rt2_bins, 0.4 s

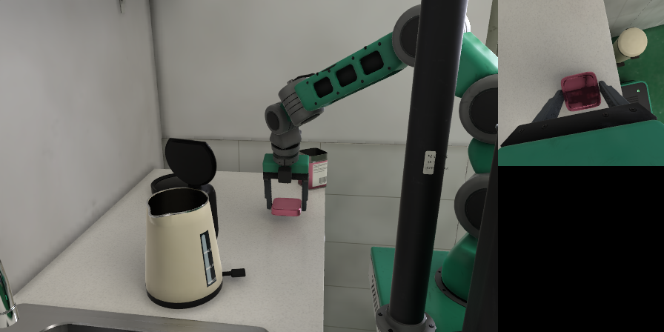R 389 381 51, 24 0 -97, 0 -100 0, 81. Camera -644 293 528, 93 17 -34, 17 -99 -2

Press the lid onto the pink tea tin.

0 128 128 140 128 128 128 95
